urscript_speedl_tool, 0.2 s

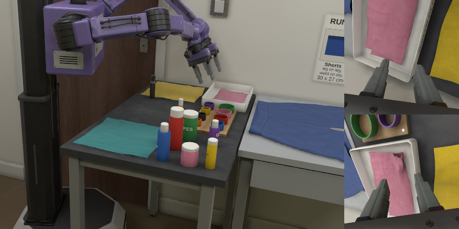R 175 409 1599, 41 91 -12, -87 42 26, 44. L 225 410 1765, 41 91 -12, -87 42 26, 43. Base. Camera 517, 2 34 94, 100 -7 0

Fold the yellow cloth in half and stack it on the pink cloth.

speedl(in_tool([0.003, 0.006, -0.058, -0.09, -0.01, 0.00]), a=5) # right
rq_move(136) # right
speedl(in_tool([0.000, 0.006, -0.060, -0.13, 0.01, -0.01]), a=5) # left
rq_move(138) # left
set_base([0.000, 0.000, 0.00])
